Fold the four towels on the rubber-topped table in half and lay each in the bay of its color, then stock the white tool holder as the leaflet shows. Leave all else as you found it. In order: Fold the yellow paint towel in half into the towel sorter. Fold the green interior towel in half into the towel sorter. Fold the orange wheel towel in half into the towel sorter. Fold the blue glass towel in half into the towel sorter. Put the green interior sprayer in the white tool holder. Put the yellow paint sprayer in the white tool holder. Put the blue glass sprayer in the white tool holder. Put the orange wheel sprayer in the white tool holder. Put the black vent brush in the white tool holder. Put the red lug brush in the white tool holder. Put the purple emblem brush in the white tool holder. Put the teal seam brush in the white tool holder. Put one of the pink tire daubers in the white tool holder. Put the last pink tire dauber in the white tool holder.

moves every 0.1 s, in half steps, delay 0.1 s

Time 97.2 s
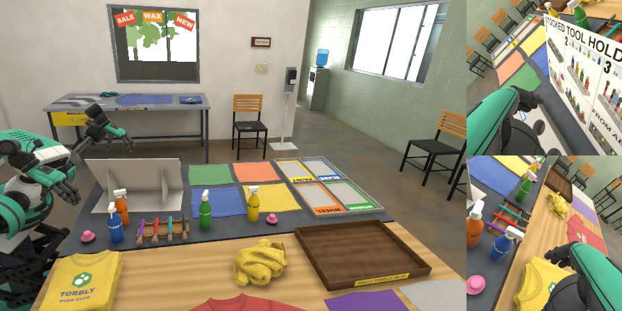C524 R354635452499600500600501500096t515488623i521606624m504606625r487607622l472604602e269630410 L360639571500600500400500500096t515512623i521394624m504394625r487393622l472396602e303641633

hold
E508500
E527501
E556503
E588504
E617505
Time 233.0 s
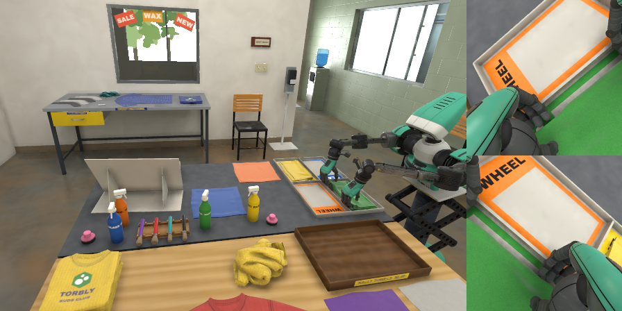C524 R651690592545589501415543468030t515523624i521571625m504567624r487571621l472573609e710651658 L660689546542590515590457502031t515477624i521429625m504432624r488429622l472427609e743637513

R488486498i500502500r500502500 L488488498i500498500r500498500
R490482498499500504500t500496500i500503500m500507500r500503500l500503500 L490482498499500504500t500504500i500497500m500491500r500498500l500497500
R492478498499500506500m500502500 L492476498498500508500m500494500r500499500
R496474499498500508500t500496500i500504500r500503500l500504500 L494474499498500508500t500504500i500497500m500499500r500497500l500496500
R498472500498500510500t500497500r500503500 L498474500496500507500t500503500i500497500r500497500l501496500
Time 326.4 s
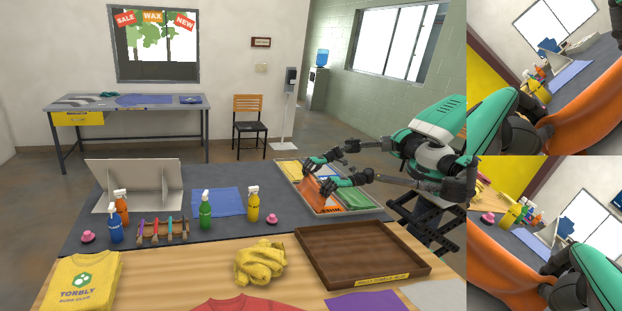C524 R610675583449584483421446470000t513545622i521557626m503557625r487550622l473552610e705661666 L618674537447585497585553500000t520454622i521438627m505446625r487451621l472449609e738640496

R488480497501500498500 L486480496501502498500
R486482496501502498500 L483482495
R486484496501504498500 L479484494500504500500
R485484496500506500500 L475484493500506500500
R485484496500506500500 L475484493500506500500
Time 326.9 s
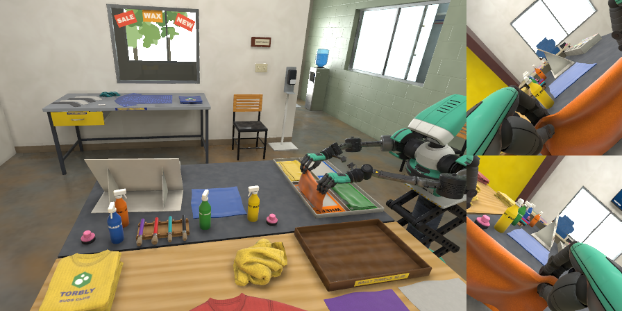C524 R606671583450585484420448471000t513545622i521557626m503557625r487550622l473552610e703658662 L614669537448585498585552499000t520454622i521438627m505446625r487451621l472449609e736638499

R486488496501506498500 L477486494501506498500
R488490497501506498500 L479490494501504498500
R490494497500504500500 L483494495500504500500
R492500498 L488500497
R494506498500502500500 L490504497499502502500
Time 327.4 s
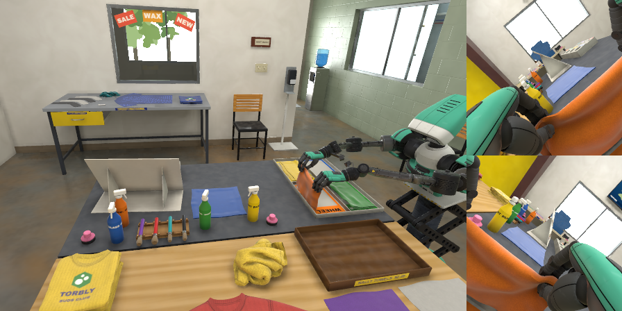C524 R602668582450586487418448475000t513545622i521557626m503557625r487550622l473552610e702656657 L607666535449586501586551495000t520454622i521439627m505446625r487451621l472449609e733637505

R496510499500504500500 L492510498e494500509
R498516499 L494514498500502500500
R498516499 L496514499
R500512500 L498512499
R504508501 L504508501
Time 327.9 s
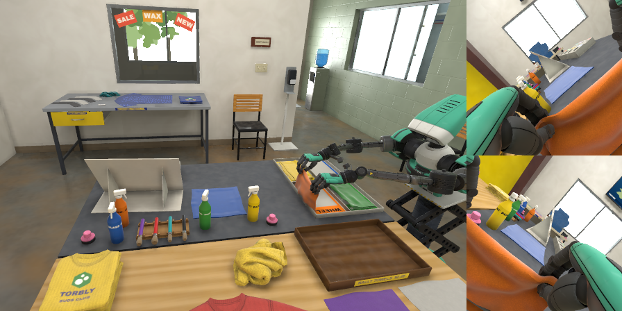C524 R601671582450586488418449476000t513545622i521557626m503557625r487550622l473552610e702657655 L605669535449586502586551493000t520454622i521438627m505446625r487451621l472449609e732638507

R508506502e501498511 L512504503
R514504504500498500500 L520502503500498500500
R519502505500496500500 L524502504500496500500
R519504507500496500500 L524502504500496500500
R517504505500496500500 L523502506500496500500
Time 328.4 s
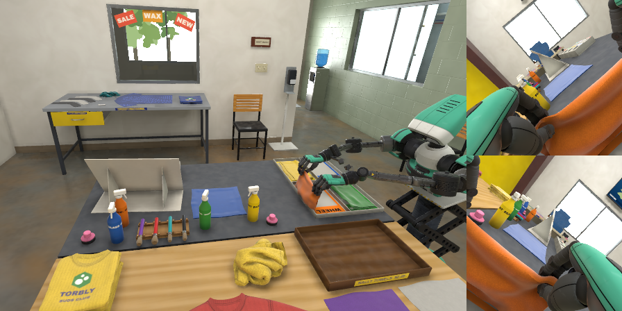C524 R603673582450586487418448475000t513545622i521557626m503557625r487550622l473552610e703658659 L609671536449586501586551494000t520454622i521438627m505446625r487451621l472449609e734638503

R514504504500496500500 L521504506500496500500
R514502504500496500500 L521504506500496500500
R514502504500494500500 L519504505500496500500
R512502503 L519502505500496500500e509492490
R512504503500496500500 L519502505500496500500e509494490
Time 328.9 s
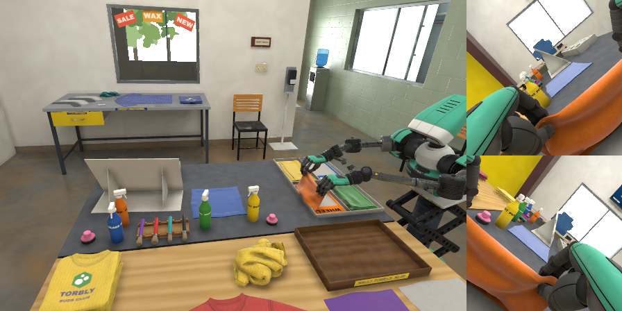C524 R607674583450586485419448472000t513545622i521557626m503557625r487550622l473552610e704660663 L614672537448586499586552497000t520454622i521438627m505446625r487451621l472449609e737639498

R512502503499496502500 L517500505
R509504504499496502500 L514504504500498500500
R508504502 L510504503499498502500
R506506502 L510506503
R506508502 L508508500
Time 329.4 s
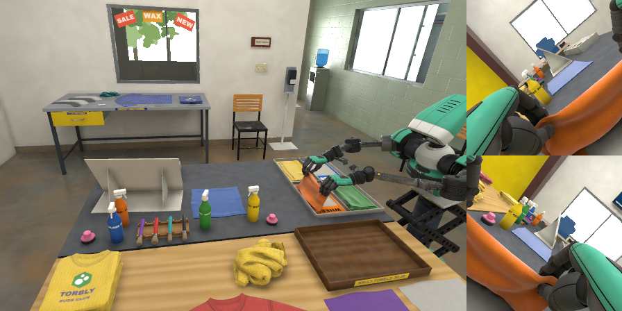C524 R610675583450585483421447469000t513545622i521557626m503557625r487550622l473552610e705661666 L618673538448585498585552500000t520454622i521438627m505446625r487451621l472449609e739639496

R506510502499500502500 L506510502
R506514502 L506512502499500502500
R506516502499500502500 L506514502
R504514501 L504516501
R504512501 L504512501
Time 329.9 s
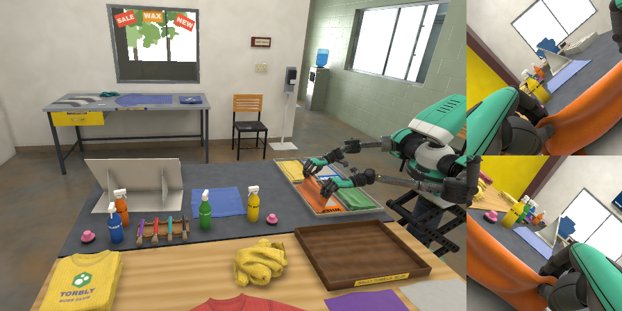C524 R611679584449584483421446469000t513545622i521557626m503557625r487550622l473552610e706663667 L620676538447585497585553500000t520454622i521438627m505446625r487451621l472449609e739641494

R504510501 L504510501
R502508501 L502508501
R502506501 L502506501499500502500
hold
hold
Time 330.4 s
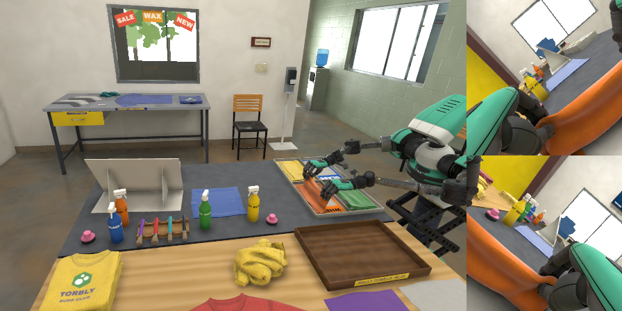C524 R612682584449584483421446469000t513545622i521557626m503557625r487550622l473552610e706664668 L620679538446584497584554500000t520454622i521438627m505446625r487451621l472449609e740643494

hold
hold
R502502501499500502500 L502502501
R504504501 L506504502
R507508504 L510508503
R511510505 L511510505
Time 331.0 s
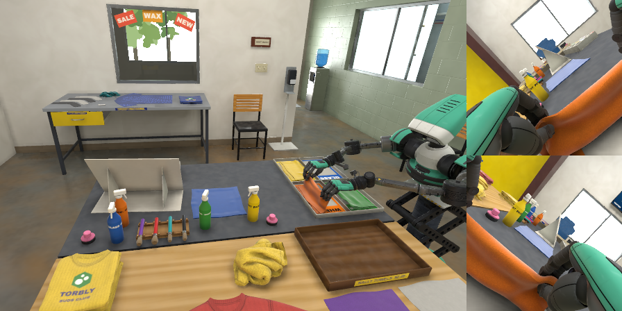C524 R612683584448584483422446469000t513545622i521557626m503557625r487550622l473552610e707665668 L621680538446584497584554499000t520454622i521438627m505446625r487451621l472449609e740643493

R513512505 L511514505
R513512505 L513514505500498500500
R513512505 L514514504e506502493
R514512504 L514512504
R511510505 L513512505
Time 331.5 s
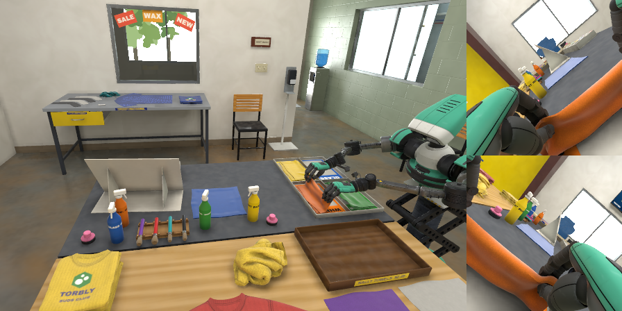C524 R616686585448584483422446469000t513545622i521557626m503557625r487550622l473552610e708667671 L624683539446584497584554500000t520454622i521438627m505446625r487451621l472449609e741645492

R511508505 L511510505
R511508505 L509510504
R509508504e502498509 L510510503
R510508503 L512510503
R510508503 L510508503
